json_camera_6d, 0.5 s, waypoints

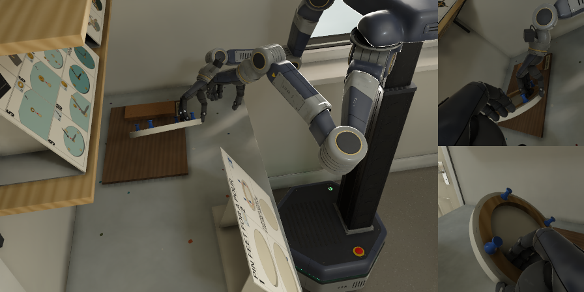R -81 -92 1468, 15 99 2, -95 15 -26, 28, tips 18 25 124, 21 69 125, 4 68 125, -12 69 122, -28 87 110. L 24 -137 1272, -15 74 65, 71 54 -45, 50, tips 15 -14 124, 21 -79 125, 4 -80 125, -13 -80 121, -27 -82 109. Base. Camera 1088, -5 -72 -69
{"right": {"position": [-0.081, -0.092, 1.468], "rotation": [0.263, -0.018, -0.965, -0.953, 0.155, -0.262], "gripper": 0.028, "thumb": [0.018, 0.025, 0.124], "index": [0.021, 0.069, 0.125], "middle": [0.004, 0.068, 0.125], "ring": [-0.012, 0.069, 0.122], "little": [-0.028, 0.087, 0.110]}, "left": {"position": [0.024, -0.137, 1.272], "rotation": [0.690, -0.395, 0.606, 0.709, 0.540, -0.454], "gripper": 0.050, "thumb": [0.015, -0.014, 0.124], "index": [0.021, -0.079, 0.125], "middle": [0.004, -0.080, 0.125], "ring": [-0.013, -0.080, 0.121], "little": [-0.027, -0.082, 0.109]}, "base": [0.000, 0.000, 0.000]}

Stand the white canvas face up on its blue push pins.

{"right": {"position": [-0.033, -0.095, 1.427], "rotation": [0.124, -0.339, -0.933, -0.985, 0.070, -0.156], "gripper": 0.014, "thumb": [0.015, 0.063, 0.107], "index": [0.021, 0.046, 0.117], "middle": [0.004, 0.054, 0.119], "ring": [-0.012, 0.062, 0.120], "little": [-0.028, 0.087, 0.110]}, "left": {"position": [-0.001, -0.162, 1.268], "rotation": [0.877, -0.151, 0.456, 0.425, 0.687, -0.590], "gripper": 0.050, "thumb": [0.015, -0.014, 0.124], "index": [0.021, -0.079, 0.125], "middle": [0.004, -0.080, 0.125], "ring": [-0.013, -0.080, 0.121], "little": [-0.027, -0.082, 0.109]}, "base": [0.000, 0.000, 0.000]}
